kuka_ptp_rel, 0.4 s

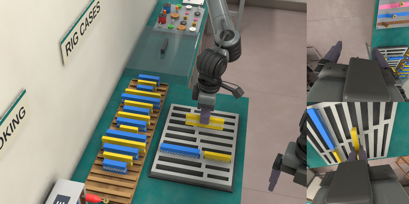R joints -30 3 -34 104 47 -71 61, 181 -108 94, 0 0 -100, -96 -27 0, 11. L joints 3 0 -5 99 -1 -102 6, 448 209 228, 0 0 -100, 0 -100 0, 94. Torso joints 685. Base. Camera 1081 187 953, -67 -36 -65, -48 88 1

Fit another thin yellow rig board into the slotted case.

R: PTP_REL {A1 -3.55, A2 -1.70, A3 -1.31, A4 -4.08, A5 -3.32, A6 6.85, A7 4.39}
R: GRIP(0.1)
L: PTP_REL {A1 0.07, A2 -0.01, A3 -0.01, A4 0.00, A5 0.00, A6 -0.04, A7 0.01}
